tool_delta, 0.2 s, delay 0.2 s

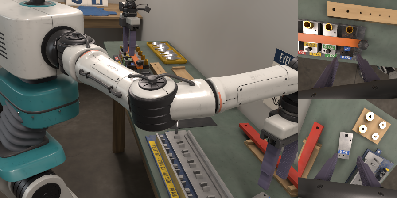R 314 456 547, -1 100 1, -83 0 -56, 57. L -70 442 1398, 0 100 0, 48 0 -88, 57. Base. Camera 566, 3 44 90, 100 -6 0

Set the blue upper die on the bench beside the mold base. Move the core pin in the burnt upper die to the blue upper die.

R541497540500501502500 L500500500 B500500500
